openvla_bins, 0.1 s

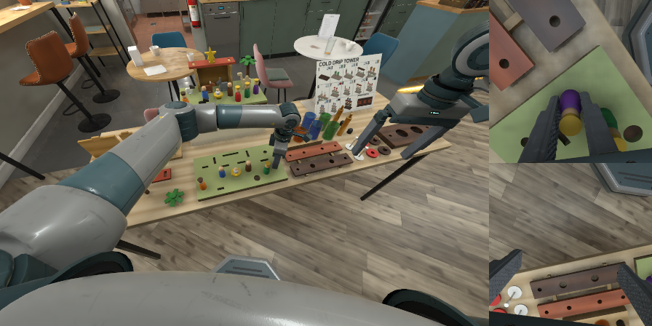R 395 -31 472, 0 60 80, -99 -9 7, 128. L 142 1 743, 0 60 80, -24 78 -58, 27. Base. Camera 639, 0 -60 -80

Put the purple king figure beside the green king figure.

128 128 128 128 128 128 255 128 129 129 128 128 128 34 128 128 128
